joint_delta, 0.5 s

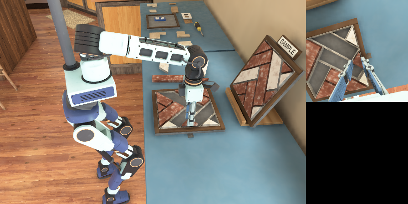R joints -81 -59 -105 97 -60 74 6, 340 -408 913, -1 0 -100, -28 -96 0, 31. Torso joints 321. Base. Camera -28 -1061 1609, 24 74 -63, 94 -33 -3

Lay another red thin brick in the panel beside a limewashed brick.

R498494492505493490503489 B500500500
